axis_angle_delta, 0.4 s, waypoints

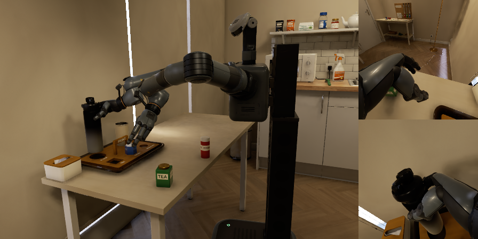R 759 226 971, 51 70 -50, 81 -59 0, 69, tips 17 4 124, 27 89 125, 6 91 125, -14 43 57. L 489 390 923, 53 23 -82, 40 -92 0, 66, tips 16 -5 123, 27 -88 125, 6 -88 124, -13 -40 67. Base. Camera 14 1423 1269, 25 -94 -24, -97 -25 -3

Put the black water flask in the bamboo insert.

right position: -0.8 0.3 -0.8; rotation: -0.32 -0.59 0.74 0.7; gripper: 5.5; thumb: 0.4 3.3 -0.4; index: -0.1 -1.6 -0.1; middle: 0.0 -1.7 -0.3; ring: 0.0 0.0 0.0
left position: -0.1 0.0 0.1; rotation: 0.35 -0.94 0.01 0.1; gripper: 6.6; thumb: 0.0 0.0 0.0; index: 0.0 0.0 -0.1; middle: 0.0 0.0 0.0; ring: 0.0 0.0 0.0
base: 0.0 0.0 0.0
